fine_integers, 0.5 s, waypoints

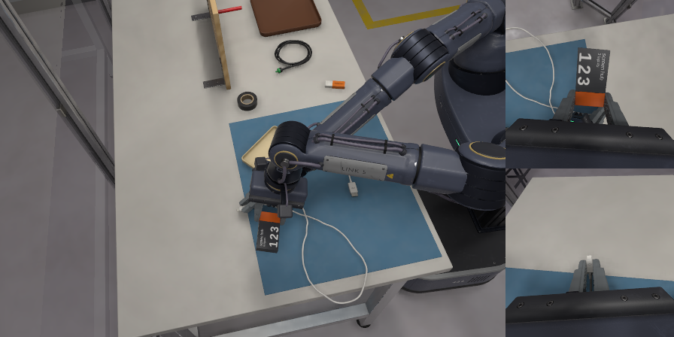R 751 136 836, 73 17 -66, 23 -97 1, 10. L 698 237 964, 22 14 -97, 96 -21 19, 44. Camera 721 622 1786, 0 -53 -85, -99 11 -7
75083,13627,83580,-27616,-3290,-12526,970,69808,23717,96398,23875,19509,4018,4408

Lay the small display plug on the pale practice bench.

77588,13150,81594,-27756,-3181,-12245,14,69661,23973,96670,25704,17366,3362,3410
